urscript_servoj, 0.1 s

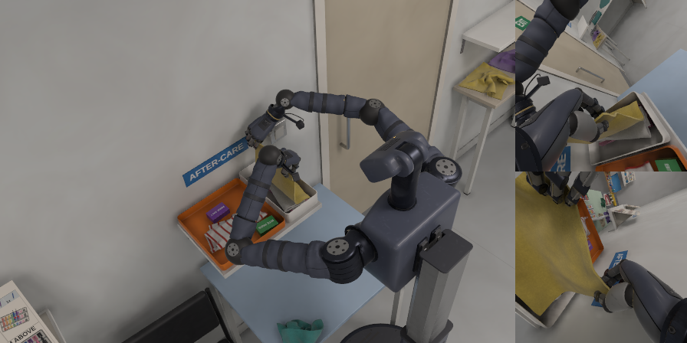R joints 101 11 -90 53 118 -58 -69, 692 39 530, 45 6 -89, -14 99 0, 0, tips 16 42 122, 21 58 125, 4 55 124, -13 52 121, -27 54 110. L joints 74 33 -46 112 84 -88 -18, 488 62 529, 27 3 -96, -10 99 0, 2, tips 16 -40 123, 21 -57 125, 4 -57 125, -13 -52 122, -27 -54 109. Torso joints 880. Base. Camera -460 776 1763, 60 -37 -71, -63 -77 -13
servoj([1.7665, 0.1885, -1.5737, 0.9211, 2.0526, -1.0070, -1.2069]) # right
rq_move(255) # right
set_thumb([0.016, 0.042, 0.122]) # right
set_index([0.021, 0.058, 0.125]) # right
set_middle([0.004, 0.055, 0.124]) # right
set_ring([-0.013, 0.052, 0.121]) # right
set_little([-0.027, 0.054, 0.110]) # right
servoj([1.2878, 0.5767, -0.8047, 1.9466, 1.4599, -1.5309, -0.3208]) # left
rq_move(250) # left
set_thumb([0.016, -0.040, 0.123]) # left
set_index([0.021, -0.057, 0.125]) # left
set_middle([0.004, -0.057, 0.125]) # left
set_ring([-0.013, -0.052, 0.122]) # left
set_little([-0.027, -0.054, 0.109]) # left
set_torso([0.880])
set_base([0.000, 0.000, 0.0000])

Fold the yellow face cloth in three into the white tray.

servoj([1.7537, 0.2080, -1.5731, 0.9422, 2.0463, -0.9987, -1.2106]) # right
set_thumb([0.016, 0.048, 0.121]) # right
set_index([0.021, 0.053, 0.123]) # right
set_middle([0.004, 0.054, 0.124]) # right
set_ring([-0.013, 0.053, 0.121]) # right
servoj([1.2774, 0.5618, -0.8200, 1.9517, 1.4354, -1.5183, -0.3091]) # left
rq_move(255) # left
set_thumb([0.016, -0.047, 0.120]) # left
set_index([0.021, -0.052, 0.123]) # left
set_middle([0.004, -0.056, 0.124]) # left
set_base([0.000, 0.000, 0.0001])
